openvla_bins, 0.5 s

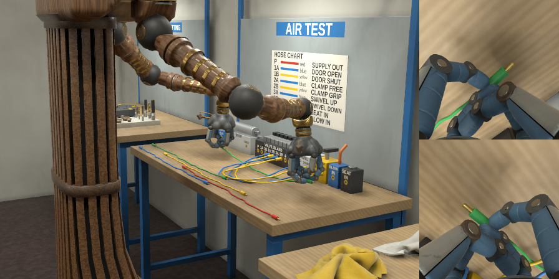R 362 166 2089, 8 100 5, -43 -1 90, 0, tips 0 34 115, 11 1 157, 0 -7 139, -12 1 157. L 45 42 2690, -9 93 35, -52 -34 78, 0, tips 0 -35 115, 12 -1 159, 0 6 140, -11 -1 159. Base. Camera 628, 0 -98 -20

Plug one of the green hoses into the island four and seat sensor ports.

69 122 99 128 128 128 0 128 128 128 128 128 128 128 128 128 128 128 128 69 123 92 128 128 128 0 128 128 128 128 128 128 128 128 128 128 128 128 128 128 128
